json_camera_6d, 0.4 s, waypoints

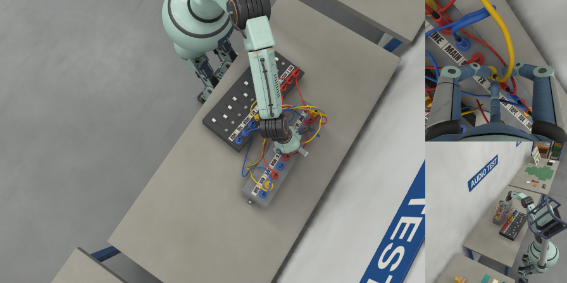R 308 20 1170, 48 26 84, -22 96 -18, 25, tips 0 -18 133, 18 9 133, -21 10 133. Base. Camera 2143, 0 -21 -98
{"arm": {"position": [0.308, 0.020, 1.170], "rotation": [0.850, 0.098, -0.518, -0.219, 0.960, -0.177], "gripper": 0.025, "thumb": [0.000, -0.018, 0.133], "index": [0.018, 0.009, 0.133], "middle": [-0.021, 0.010, 0.133]}, "base": [0.000, 0.000, 0.000]}

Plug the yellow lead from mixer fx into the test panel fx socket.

{"arm": {"position": [0.306, 0.019, 1.163], "rotation": [0.922, 0.092, -0.377, -0.173, 0.967, -0.188], "gripper": 0.020, "thumb": [0.000, -0.017, 0.132], "index": [0.016, 0.009, 0.132], "middle": [-0.016, 0.009, 0.133]}, "base": [0.000, 0.000, 0.000]}
